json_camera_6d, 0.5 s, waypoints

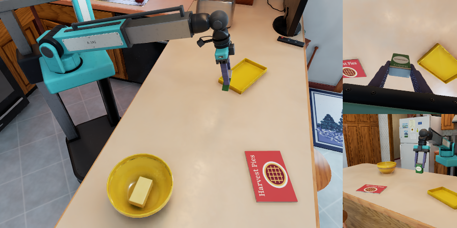R 252 -164 1068, 28 69 66, 26 -72 64, 57. Camera 877, -2 -67 -74
{"arm": {"position": [0.252, -0.164, 1.068], "rotation": [-0.924, 0.012, 0.383, 0.257, -0.722, 0.643], "gripper": 0.057}}

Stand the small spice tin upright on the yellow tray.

{"arm": {"position": [0.367, -0.281, 1.189], "rotation": [-0.929, 0.027, 0.370, 0.235, -0.727, 0.645], "gripper": 0.055}}
